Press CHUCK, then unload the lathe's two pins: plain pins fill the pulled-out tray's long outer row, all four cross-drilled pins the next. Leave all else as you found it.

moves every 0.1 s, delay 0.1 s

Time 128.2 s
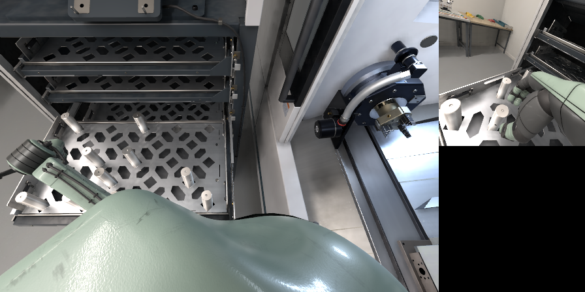C558 R355661328476596490455498589053t520520648i531592650m508592650r487548580e454646271 E545557

R550496500495511509500
R548497500496511509500
R544498500496510508500
R537500499496508507500
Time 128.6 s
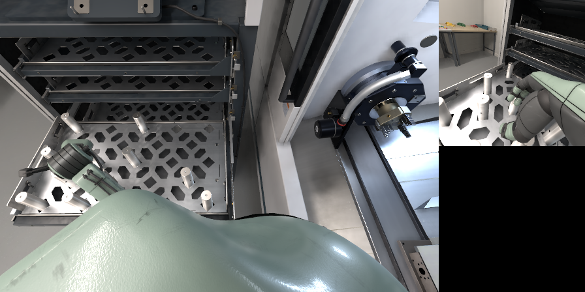C558 R377658329458590490472498596053t520520648i531592650m508592650r487548580e474658265 E545557

R529504499497507505500
R519509500498505503500
R508513500
R502511500
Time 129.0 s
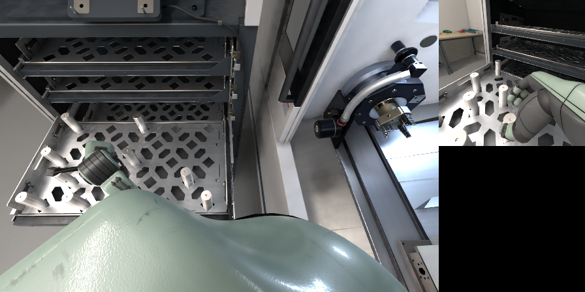C558 R387660329451587491481500598053t520520648i531592650m508592650r487548580e481661261 E545557

R501505500500500500500
hold
hold
hold
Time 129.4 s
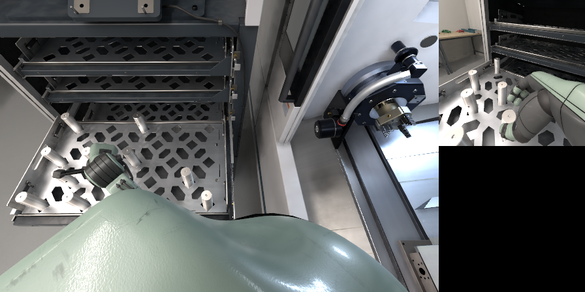C558 R388663329451587491481500598053t520520648i531592650m508592650r487548580e483662260 E545557

hold
hold
R499501500
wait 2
R500501500
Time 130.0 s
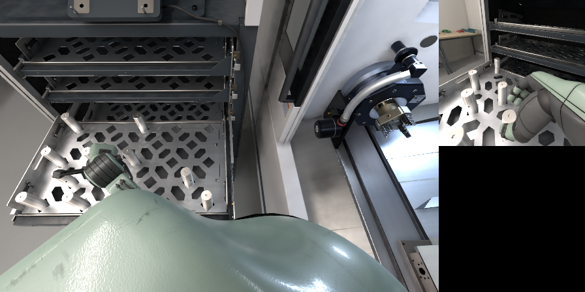C558 R388663329451587491481500598053t520520648i531592650m508592650r487548580e483662260 E545557

R500506500
R499513500
R500520500
R500523500t500502500i500499500m500498500
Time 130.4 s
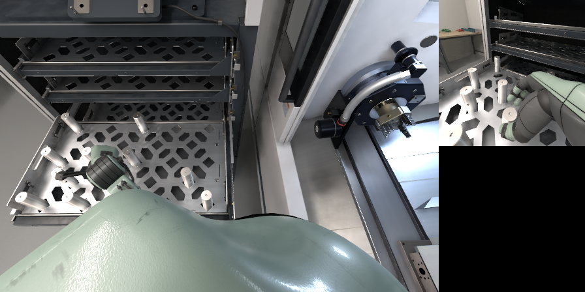C558 R388667329451587491481500598053t520520648i531592650m508592650r487548580e484662259 E545557

R500521500t500505500i500495500m500494500
R500517500t500509500i500492500m500491500
R501512500t500511500i500490500m500489500
R501507500t500510500i500489500m500489500
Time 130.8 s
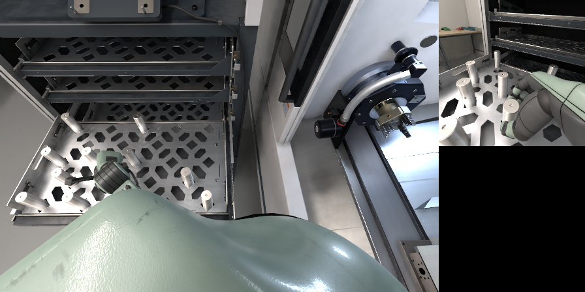C558 R388676329451587490481500598040t520526648i531586650m508585650r487548580e487663257 E545557

Rt500510500i500490500m500500499
Rt500504499i500499499m500497498r500500499
Rt501514496i499495498m500492496r500500497
Rt502524492i498490496m499486495r500500496
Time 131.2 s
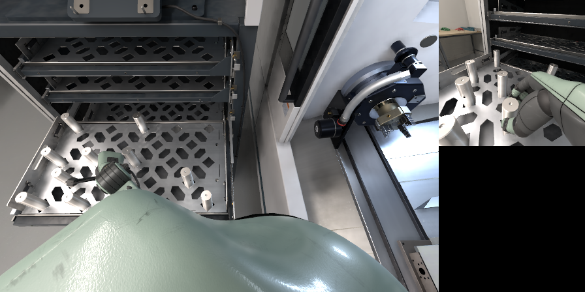C558 R388676329451587491481500598032t520531649i531582650m508583650r487548579e488663257 E545557

Rt502521494m499488496
Rt502521493i498489497m499487496r500500496
Rt502522493i498488497
Rr500500497
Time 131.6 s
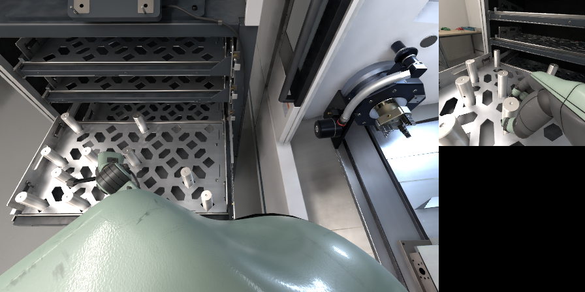C558 R388677329451587491481500598030t520532648i531581649m508582649r487548574e488663256 E545557

Rr500501497
R500498500
R500496500r500501497
R500492500
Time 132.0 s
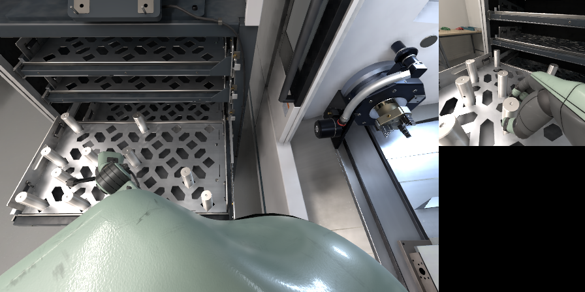C558 R388676329451587491481500598030t520532648i531581650m507582649r487549571e488663257 E545557

R500486500r500501498
R500472500
R501461499
R507458498501498500500t504523493i499489497r500502499
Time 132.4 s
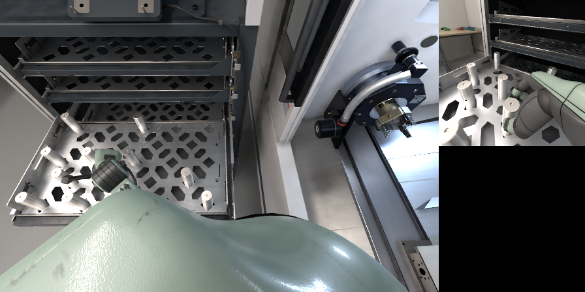C558 R388670329451587491481500598030t518532648i530581650m507582650r487550569e486663257 E545557

R515465496501495500500
R527476493501491500500
R538486489501487499500
R546490485502485498500
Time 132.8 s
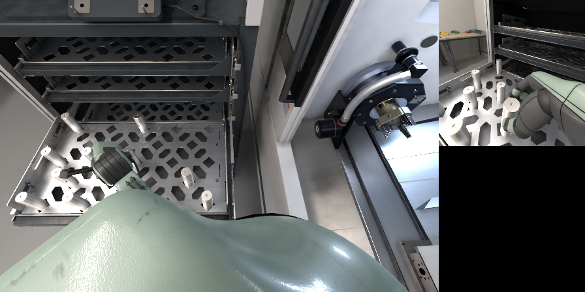C558 R396658326453587487471499596030t518532648i531581650m507582650r487552568e486662260 E545557

R549492483503483498500
R550494482503483499500
R550495481503483499500
R550497480503483499500
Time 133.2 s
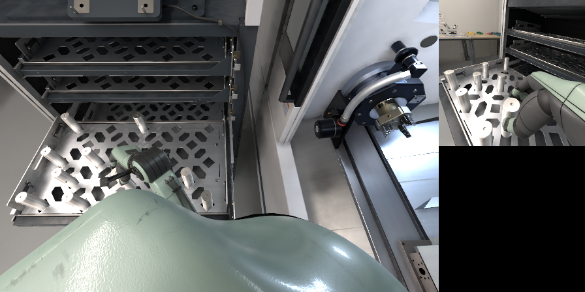C558 R417657319459589481449495586030t518532648i531581650m507582650r487552568e497665254 E545557

R549499480503483498500
R546499480503484498500
R542501481503486499500
R534506484503488499500
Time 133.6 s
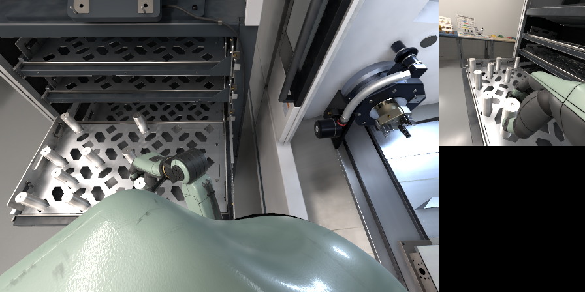C558 R438657310465591477430491571030t519532648i531581650m507581650r487552568e505666246 E545557

R525512488502491499500
R514514494501495500500
R506513498500498500500
R501507499
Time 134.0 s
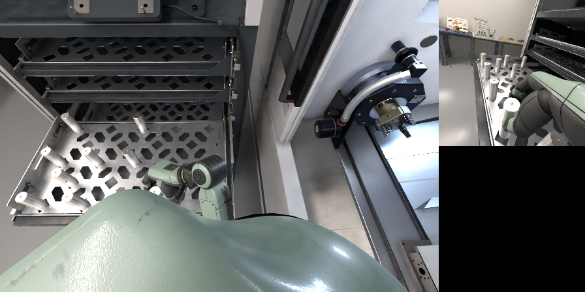C558 R447663306468592476423489563030t519532648i531581650m507581650r487552568e508666238 E545557

hold
hold
hold
hold
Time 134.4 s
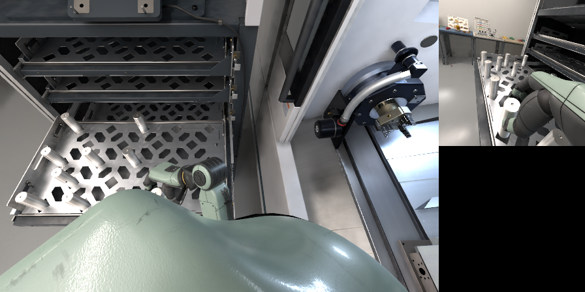C558 R447665306468592476423490563030t519532648i531581650m507581650r487552568e509666236 E545557

R501497500
R502498500503500499500
R503499499506500498500
R502500497505500499500
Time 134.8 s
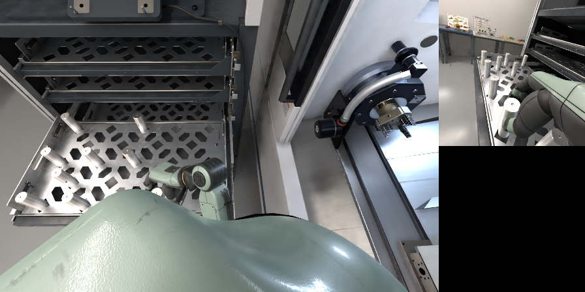C558 R448666306470593480423488562030t519532648i531581650m507581650r487552568e509666234 E545557

R501500495
R501499495
R501499495
R501500495
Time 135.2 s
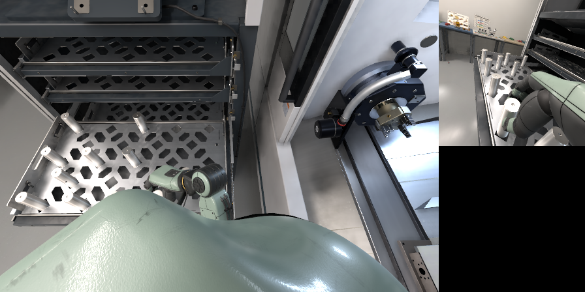C558 R448667305470593481423487562030t519532648i531581650m507581650r487552568e510666231 E545557

R501502496
R500504498
R500506500
R500496500500500500500t503523493i498488497m501490497
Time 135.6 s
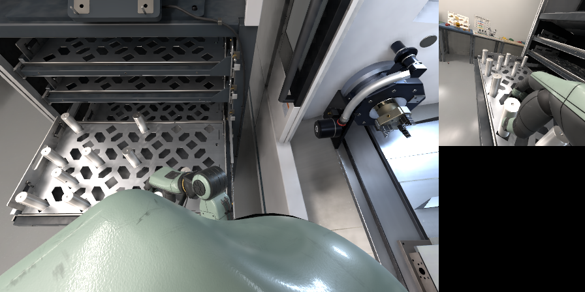C558 R448667304469593482423486562029t520532648i531581649m507580649r487552568e510666230 E545557

R500496500
hold
hold
hold
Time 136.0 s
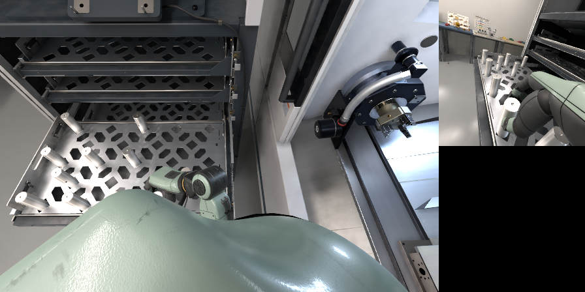C558 R448667304469593482423487562030t520532648i531581650m508581650r487552568e511666230 E545557

hold
R501495502
R501493503
R500492504
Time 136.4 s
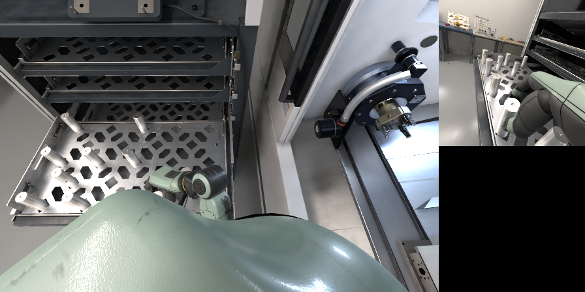C558 R448666304469593482423487562030t520532648i531581650m508581650r487552568e510666230 E545557

R500491504
R501493503
R501495501
hold
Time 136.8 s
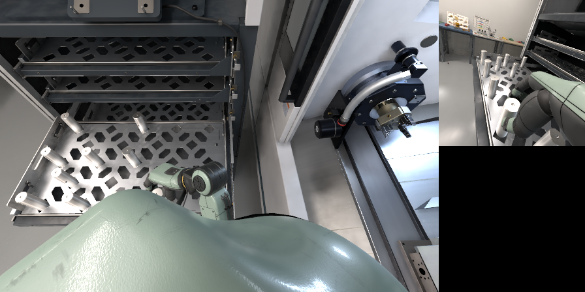C558 R448665306469593482423487562030t520532648i531581650m508581650r487552568e510666233 E545557

hold
hold
hold
R501498501503500499500
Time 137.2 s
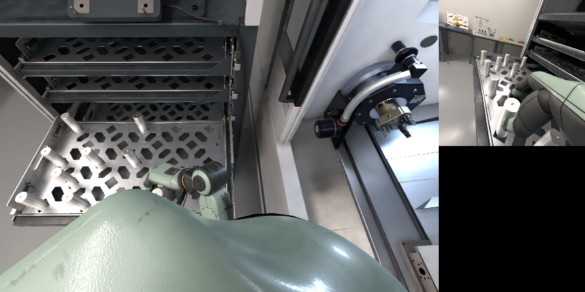C558 R448665306469593482423487562030t520532648i531581650m508581650r487552568e510666233 E545557

R501500501505500498500
R500500498
R500500495
R501500495
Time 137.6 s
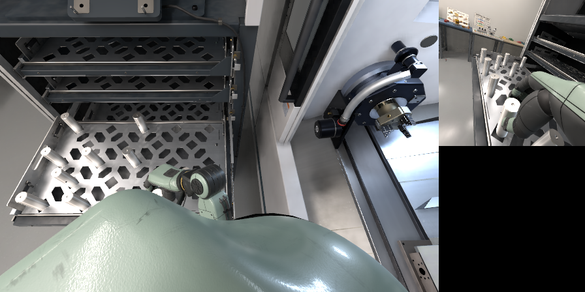C558 R448666305471595486422486561030t520532648i531581650m508581650r487552568e511666230 E545557

R501500496
R501500495
R501501495
R500504497
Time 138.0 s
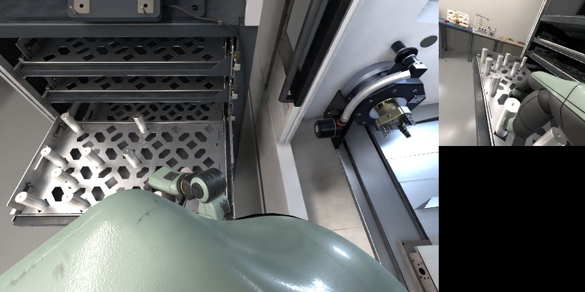C558 R448667304471595486423485561030t520532648i531581650m508581650r487552568e511666228 E545557

R500496500500500500500
R501496501
hold
hold
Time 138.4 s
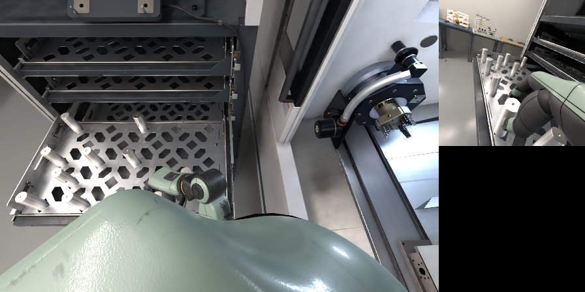C558 R448667304471595486423485562030t520532648i531581650m508581650r487552568e511666228 E545557

hold
hold
R500495502
R500493504
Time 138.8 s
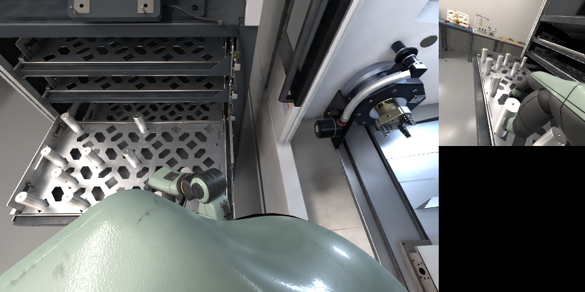C558 R448667304471595486423485562030t520532648i531581650m508581650r487552568e511666228 E545557

R500491505
R501491504
R501493502
hold
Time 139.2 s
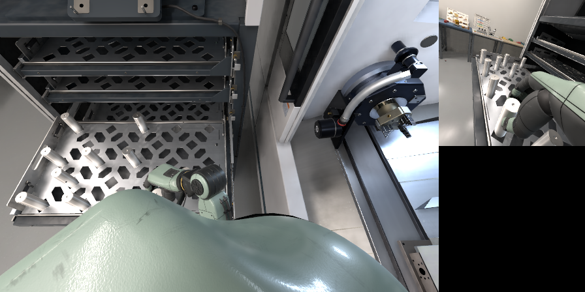C558 R448665306471595486423485562030t520532648i531581650m508581650r487552568e510666231 E545557

Rt501523493i498488496
hold
hold
hold
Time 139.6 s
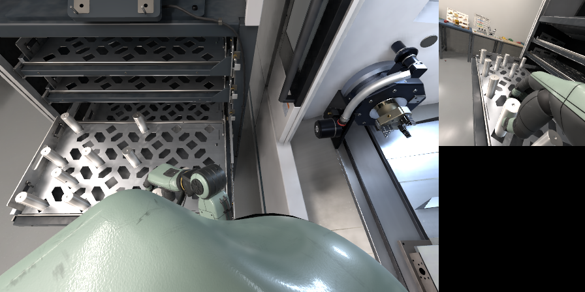C558 R448665306471595486423485562030t519532648i531581649m508581650r487552568e510666231 E545557

R501497500502500500500
R501499501504500498500
R500500500504500498500
R500500497503500499500
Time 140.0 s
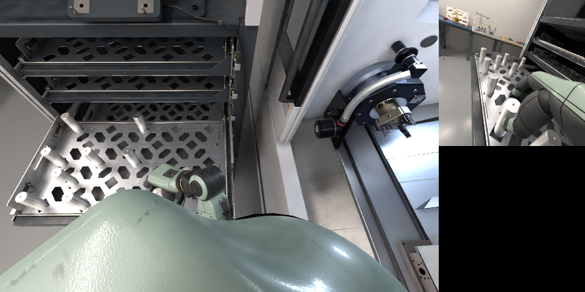C558 R448665306473596489422485561030t519532648i531581649m508581650r487552568e511666230 E545557

R501500496
R501500495
R500499495
R500499495
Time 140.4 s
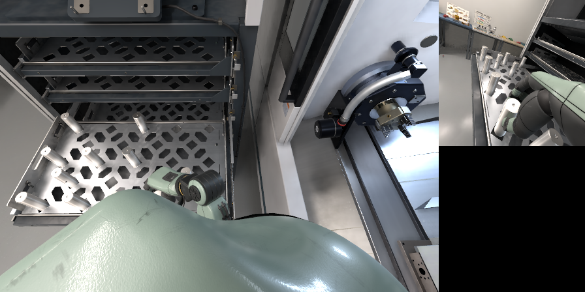C558 R448667305473596491422484561030t519532648i531581649m508581650r487552568e512665227 E545557

R501500496
R501502498
R501503501499500500500
R501496500500500500500
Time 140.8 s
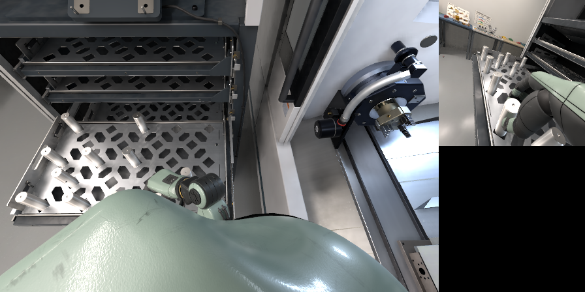C558 R448668304473596491422484561030t519532648i531580649m508580650r487552568e512665226 E545557

R500497499
hold
hold
hold
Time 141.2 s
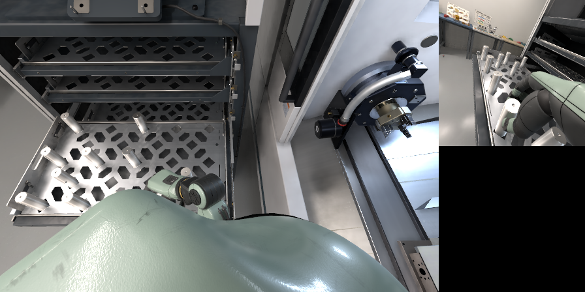C558 R448668303473596491422484561030t519532648i531580649m508581650r487552568e513665224 E545557

hold
Rt503524493
R500498499499500500500
R500499499498500499500
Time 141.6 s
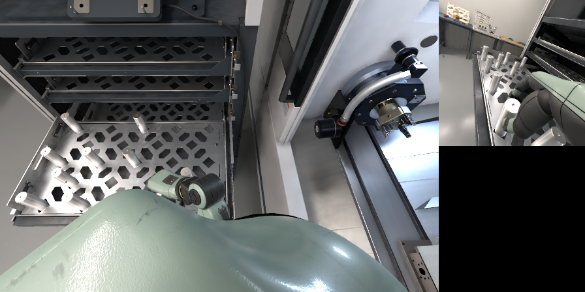C558 R448668303473596491422484561030t519532648i531580649m508581650r487552568e513665224 E545557

R500500501497500499500
R500501503497500500500
R500501504497500500500
R500500504497500499500
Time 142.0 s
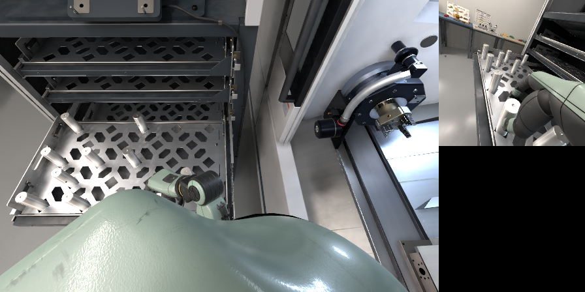C558 R448670304474596487422487561030t519532648i531580649m508581650r487552568e512665227 E545557

R500501503497500499500
R500502503497500500500
R500501503497501500500t504524493
R500501503497501500500
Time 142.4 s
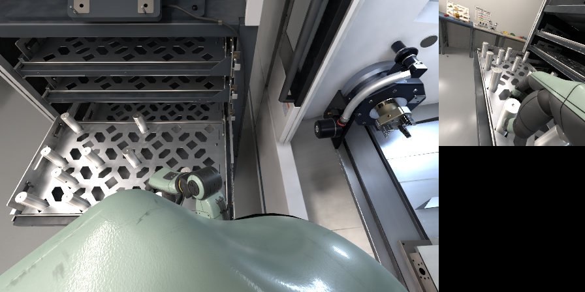C558 R448672305475595483422491562030t519532648i531580649m508581650r487552568e511666230 E545557

R500501503498500500500
R500501503498500499500
R500502503498500499500
R500502502498500500500
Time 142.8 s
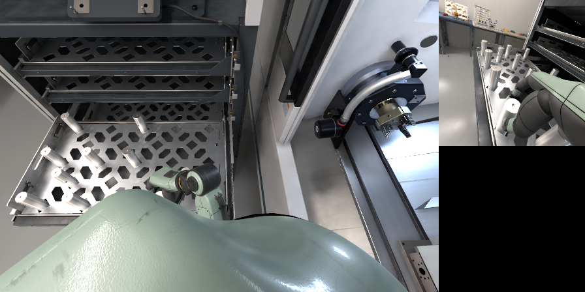C558 R447674307476595479422494563030t519532648i531580649m508581650r487552568e510666232 E545557

R501502501
R501502500
hold
R501500500
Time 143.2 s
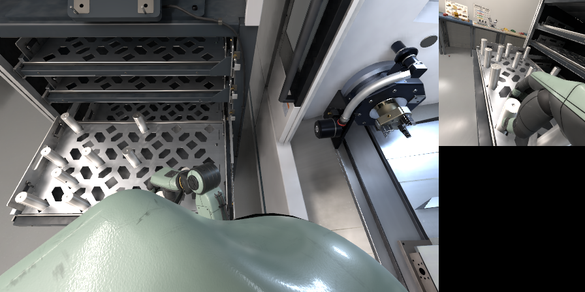C558 R447676307476594478422495563030t520532648i531581649m508581650r487552568e510666233 E545557

hold
hold
R501497500
hold
hold
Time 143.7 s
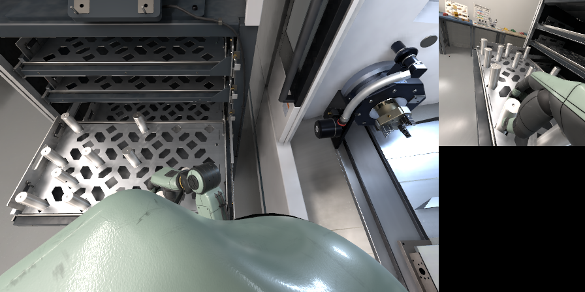C558 R447676307476595478422495563030t520532648i531581649m508581650r487552568e510666233 E545557

R500497500
R501497500
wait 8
R500500500t502516496i499492498m500494498
Rt501504499i500498499m500498499
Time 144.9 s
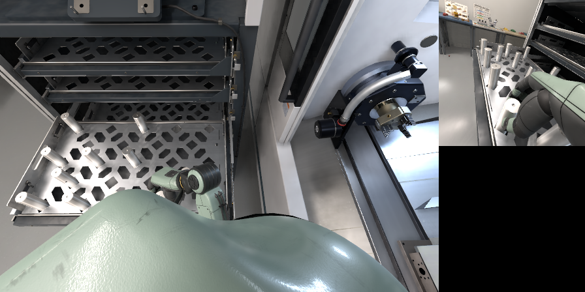C558 R447676307476595478422495563030t520532648i531581649m508581650r487552568e510666233 E545557

Rt500499500i500501500m500501500
hold
Rt499499500i499500500m500501500
Rt500499500i500501500
Rt500496500i500503500m500504500
Ri500503500
hold
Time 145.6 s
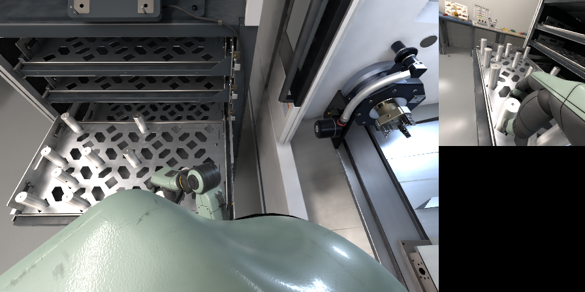C558 R447676308476595478422495563038t520528648i531585649m508585650r487552568e510666233 E545557

Rr500498505
R500497499t500497500i500503500m500502500r500497508
R500490499t500494500i500506500m500506499r500497508
R499481500m500506499r500499506
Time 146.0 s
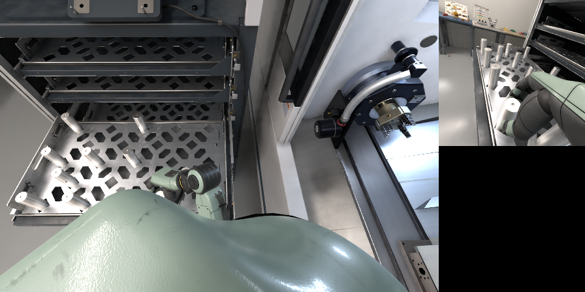C558 R447675307476594478422495563043t520525648i531588650m508587650r487549574e510666234 E545557

R499472501m500504500r500500504
R498469505499502499500r500500503
R494474514498507499500
R490482524498511499500
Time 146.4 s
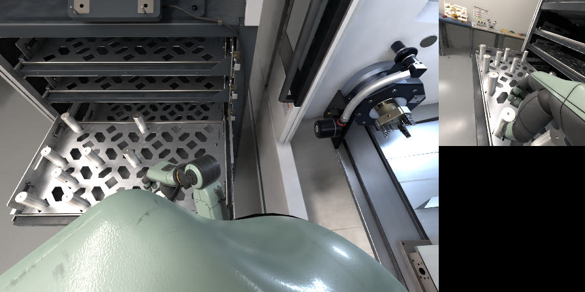C558 R447664308476595478423495564053t520521648i531592650m508593650r487549579e507666241 E545557

R487489531498515498500
R484493536498518498500
R483496537499518499500
R483498538499518499500
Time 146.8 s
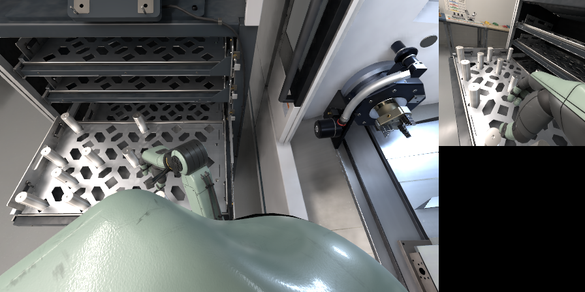C558 R441659321474595480439500579053t520520648i531592650m508592650r487548579e502666254 E545557

R483498538499519499500
R483498537500519499500
R484498536500519499500
R484498535499519499500
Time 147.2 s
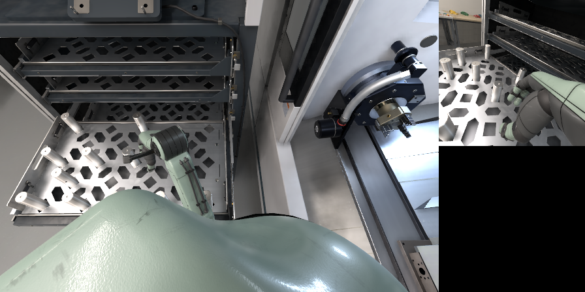C558 R432658340471595486466503594053t520520648i531592650m508592650r487548579e493662267 E545557

R484498534499519498500
R484498534500519498500
R484499533500518499500
R484500533500518499500
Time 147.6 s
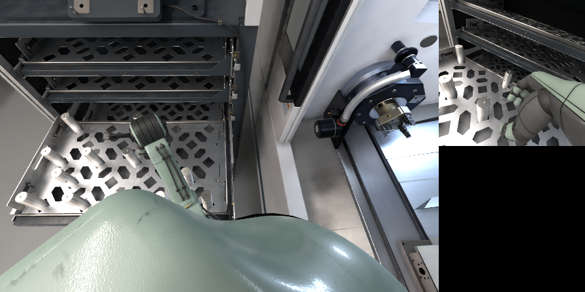C558 R425657355470595493494506600053t520520648i531592650m508592650r487548579e484657276 E545557

R485500533501519498500
R485500532501519498500
R484501531501519498500
R484501531502519498500
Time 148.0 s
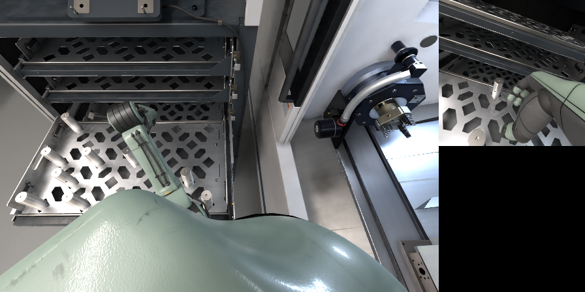C558 R419656368470596499519506598053t520520648i531592650m508592650r487548579e476652282 E545557

R485500531502519498500
R485500530502519498500
R486500529502518499500
R487500528502518499500
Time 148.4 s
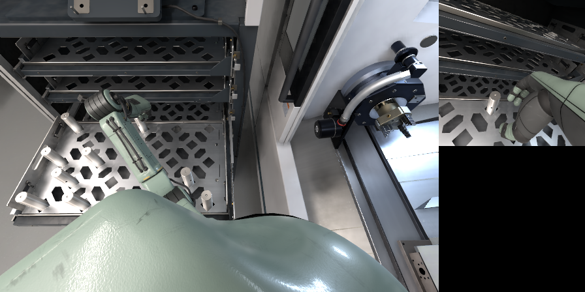C558 R412656382474596509546504588053t520520648i531592650m508592650r487548579e465643291 E545557

R489501526502518499500
R490504523502517498500
R493509518502514498500
R495513513502510499500
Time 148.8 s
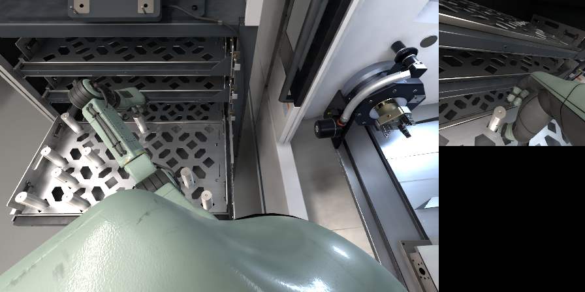C558 R407657395480596518570501571053t520520648i531592650m508592650r487548579e454629300 E545557

R498517507501505500500
R500515503500502500500
R501509500
hold
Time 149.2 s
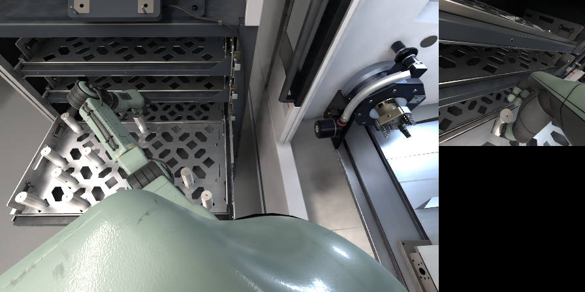C558 R406663398482596520575500566053t520520648i531592650m508592650r487548579e453627301 E545557

hold
R500500500
R500501500
R500505501501500500500
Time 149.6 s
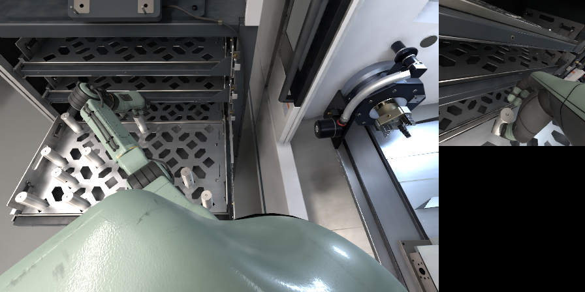C558 R406664398482596520575500566053t520520648i531592650m508592650r487548579e453627300 E545557

R500511501
R499517500501501500500
R500520500t500502500i500498500m500498500
R500518500t500506500i500495500m500494500
